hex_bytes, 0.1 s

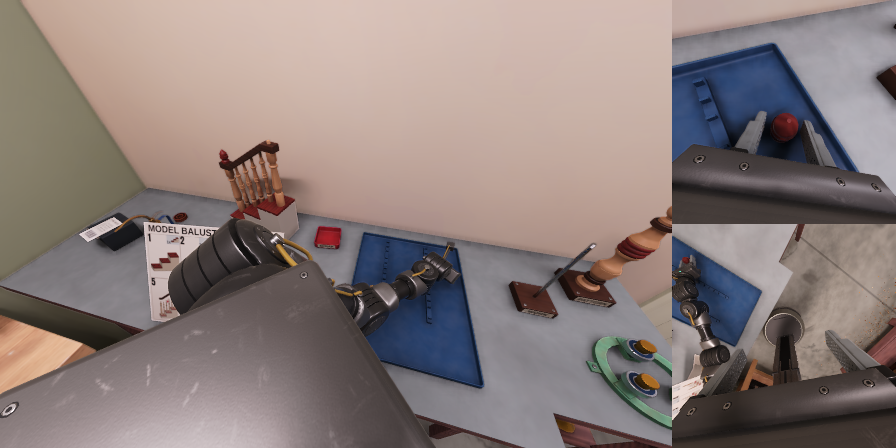R 395 193 20, 0 100 0, 50 0 -87, 110. L 437 732 530, 56 70 44, 61 0 -79, 49. Base. Head 60 42. Camera 758, 0 67 74, 100 0 0

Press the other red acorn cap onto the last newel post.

8008008008008008000008027FF806800800800EC1800800800800800
